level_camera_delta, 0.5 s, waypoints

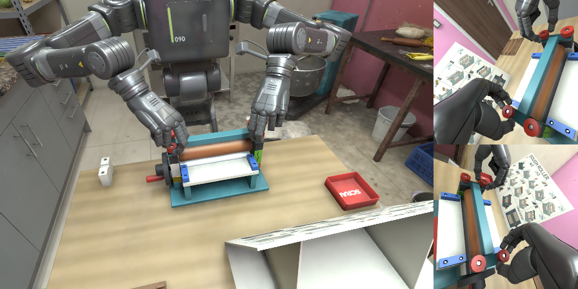R -114 370 439, 0 100 0, 87 0 -49, 23, tips 16 29 124, 24 68 125, 6 67 125, -10 41 58, -22 40 53. L 103 370 487, 1 100 0, 39 -1 92, 24, tips 14 -28 124, 25 -67 126, 6 -67 124, -9 -41 57, -22 -41 52. Base. Camera 1429, -1 64 76, 100 1 0

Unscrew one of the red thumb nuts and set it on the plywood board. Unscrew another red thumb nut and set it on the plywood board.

R502500500501603499498t500500500i500497500m500499500r500500500l500500500 L502501497500602501502t501501500i499499500m500500501r500500505l501501505 B500500500
